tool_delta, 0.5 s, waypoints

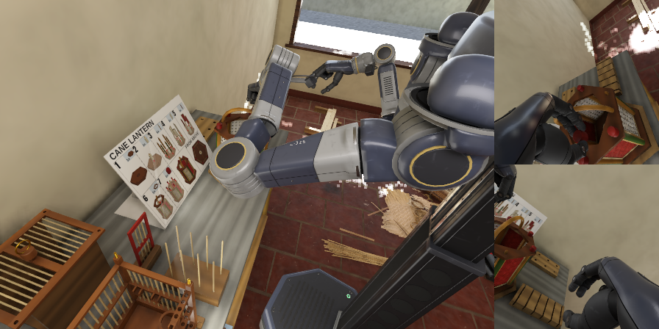R 317 399 954, -35 93 13, -87 -37 32, 27, tips 15 26 124, 24 67 126, 7 67 125, -10 40 66, -21 39 60. L 78 418 740, -13 99 -2, 10 0 -100, 12, tips 15 -33 124, 23 -60 124, 6 -60 125, -10 -43 56, -22 -41 51. Base. Camera 735, 6 65 76, 100 -9 0

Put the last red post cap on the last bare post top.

R499499500500500500501t500500500i500500500m500500500r500500500l500500500 L562404522500500495488t501491497i499503499m501504498r500500500l501501501 B500500500
